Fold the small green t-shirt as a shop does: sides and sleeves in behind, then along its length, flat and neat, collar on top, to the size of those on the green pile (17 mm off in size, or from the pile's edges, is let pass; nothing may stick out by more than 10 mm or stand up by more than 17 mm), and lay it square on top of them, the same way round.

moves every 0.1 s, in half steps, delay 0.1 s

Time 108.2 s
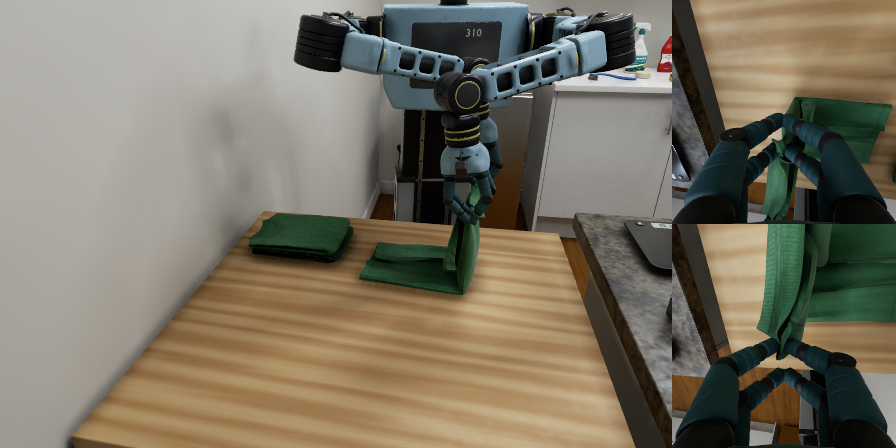C526 R575602509516599496405517528002t519489630i519507628m481505628r481495628e492530502 L559602466516599496406517528000t518504631i519494632m481489630r481507630e621531493

R524498499500488500500 L543498494500488500500 B497502477
R526500499500488500500 L543498491500488498500 B497502476
R526498499498488500500 L545498493500488498500 B497502476
R526500498498488498500 L545500492500488498500 B497502476
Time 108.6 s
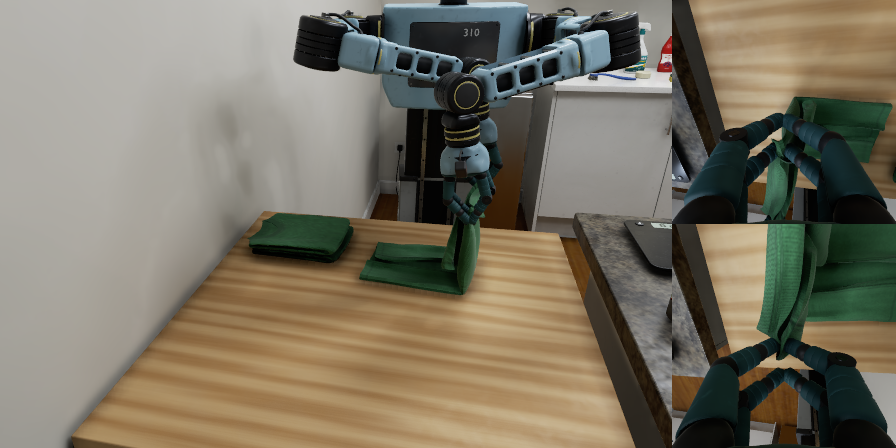C526 R575602509516599496405516528002t519489630i519507628m481505628r481495628e492531508 L559602466517599496406517528000t518504631i519494632m481489630r481507630e621531490

R526498498498488498500 L547500491500486500500 B497502475
R528500499500488498500 L546498492500486500500 B497502474
R528498499500486500500 L546498491500486500500 B497503474
R528500498500486500500 L548498491500486500500 B497503474
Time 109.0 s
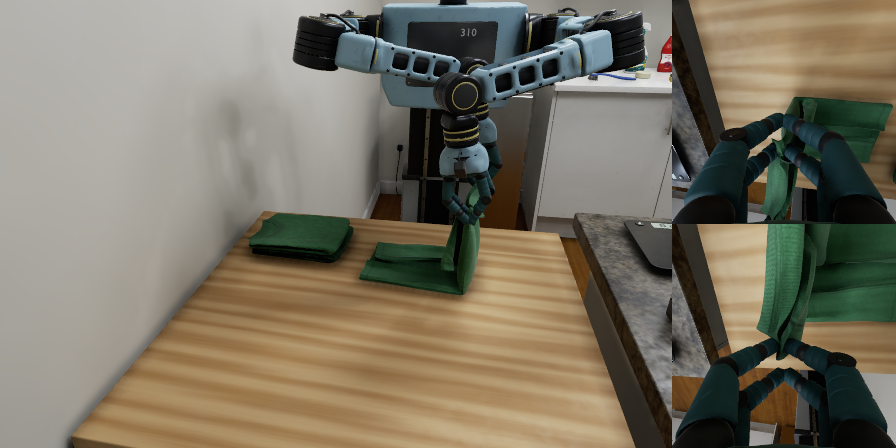C526 R575602509517598496406517528002t519489630i519507628m481505628r481495628e491532514 L559602466517599496406517528000t518504631i519494632m481489630r481507630e622531488

R530498498500486500500 L550498492500488500500 B497502474
R530500497500486500500 L550498491500488500500 B497502474
R528498499500486500500 L548498492500488500500 B497502474
R528500498500486500500 L548500491500486498500 B496503473
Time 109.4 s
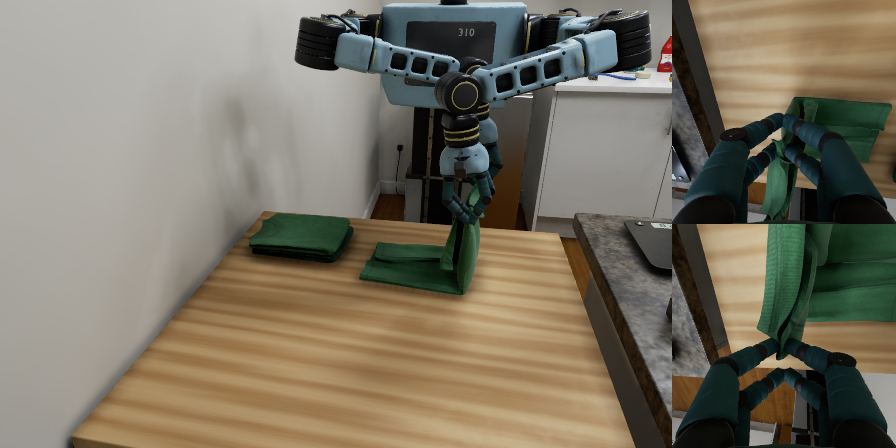C526 R575602508516599496405517528002t519489630i519507628m481505628r481495628e492532519 L559602466516599496406517529000t518504631i519494632m481489630r481507630e623530485

R528498498500486500500 L550500492500486498500 B496502473
R528500499500488500500 L551500491500486498500 B497502473
R528498499498488498500 L549498492500486500500 B497502474
R526500498498486498500 L547498491500486500500 B497503474
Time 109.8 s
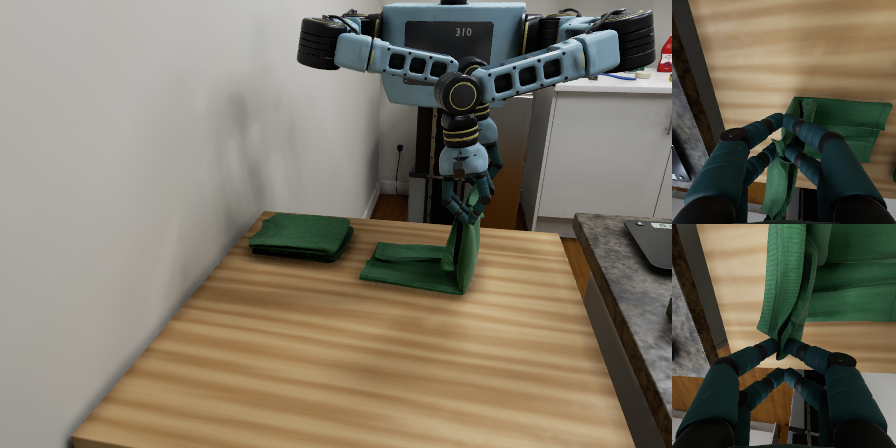C526 R575602509516599496405516528002t519489630i519507628m481505628r481495628e492533525 L559602466517598496406517529000t518504631i519494632m481489630r481507630e623530482

R528498498498486498500 L547498490500486500500 B497503474
R528498499500486500500 L549498491500486500500 B497503474
R528498498500488500500 L547500493500488500500 B497502475
R527500500500488500500 L547498492500488498500 B497502475
